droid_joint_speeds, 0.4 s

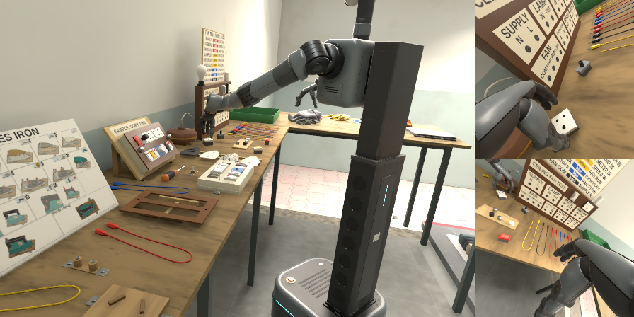R joints 9 40 0 121 45 -84 5, 541 -301 231, -2 0 -100, 94 34 -2, 96, tips 17 -13 122, 29 106 123, 6 107 125, -18 107 121. L joints 46 34 -47 56 46 -42 20, 743 253 64, 0 0 -100, -99 15 0, 63, tips 17 -6 124, 27 -86 125, 6 -86 125, -13 -40 67. Torso joints 760. Base. Camera -713 1159 463, 76 -58 -30, -60 -80 6

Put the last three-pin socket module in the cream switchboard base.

[0.00, 0.00, 0.00, 0.00, 0.00, 0.00, 0.00, 0.00, 0.000, 0.000, 0.000, 0.000, 0.000, 0.000, 0.000, 0.000, 0.000, 0.000, 0.000, 0.000, 0.02, -0.15, -0.04, -0.28, 0.00, 0.17, -0.07, 0.48, 0.000, -0.011, 0.000, 0.000, 0.015, 0.000, 0.000, 0.015, 0.000, 0.000, 0.000, 0.000, 0.000, 0.000, 0.000, 0.000]
